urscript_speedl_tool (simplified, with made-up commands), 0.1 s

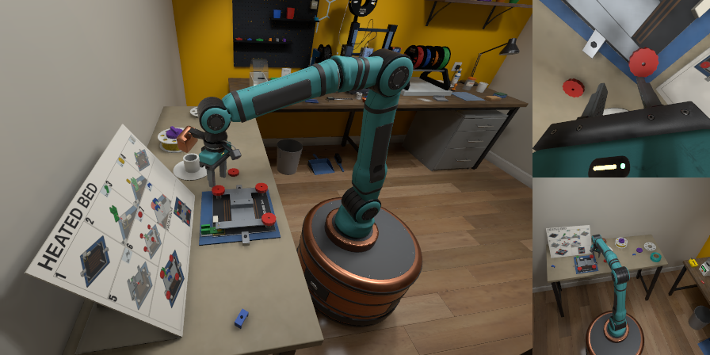R -132 514 652, -1 100 0, -43 -1 -91, 52. Camera 563, 4 61 79, 100 -6 0

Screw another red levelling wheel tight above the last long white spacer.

speedl(in_tool([0.083, -0.030, 0.000, 0.00, 0.00, 0.00]), a=5)
rq_move(135)
